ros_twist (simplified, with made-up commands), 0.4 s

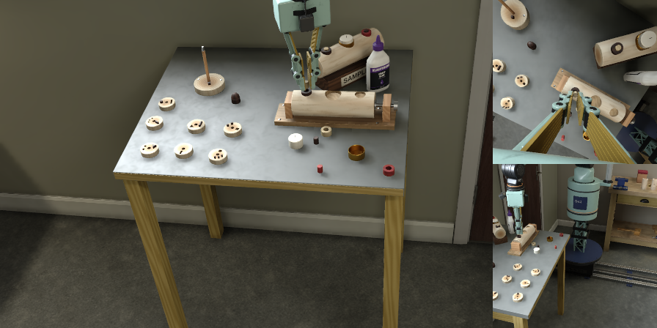R 898 -205 127, 0 0 -100, -94 -35 0, 11. Camera 636 1213 1109, 23 -72 -65, -97 -20 -12

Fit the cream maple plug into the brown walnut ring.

twist: {linear: {x: -0.004, y: -0.002, z: -0.022}, angular: {x: 0.00, y: 0.00, z: 0.47}}
gripper: {position: 0.000}
